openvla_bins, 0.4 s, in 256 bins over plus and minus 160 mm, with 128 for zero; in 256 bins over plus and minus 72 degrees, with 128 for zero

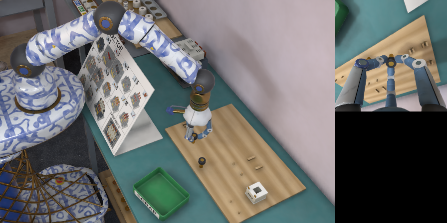R 91 82 1406, -5 69 73, 53 -60 60, 19, tips 0 -17 146, 15 9 146, -16 8 146. Base. Camera 2006, 4 -68 -73

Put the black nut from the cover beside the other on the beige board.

130 144 134 127 129 129 8 128 128 128 128 128 128 128 128 128 128 128 128
